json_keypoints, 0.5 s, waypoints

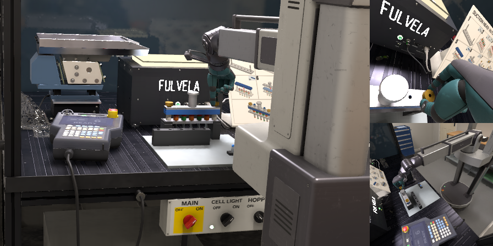R 855 -6 129, -1 -1 -100, 86 -51 0, 5, tips 18 31 122, 16 67 123, 7 35 80, -8 31 74, -18 32 64. Base. Camera -930 640 509, 93 -29 -23, -28 -96 6
{"arm": {"points": [855.4, -5.1, 249.1, 844.0, 0.2, 129.1, 865.5, -12.4, 129.1], "thumb": [17.9, 31.2, 121.8], "index": [15.7, 67.0, 122.9], "middle": [6.7, 35.4, 80.5], "ring": [-8.0, 30.7, 74.0], "little": [-17.5, 31.6, 64.3]}, "base": [0.0, 0.0, 0.000]}

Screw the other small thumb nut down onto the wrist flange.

{"arm": {"points": [855.2, -5.1, 249.1, 845.1, -0.5, 129.2, 863.9, -11.6, 129.1], "thumb": [0.7, 34.2, 121.8], "index": [30.6, 63.4, 122.9], "middle": [6.7, 35.3, 80.5], "ring": [-8.0, 30.8, 74.0], "little": [-17.5, 31.6, 64.4]}}
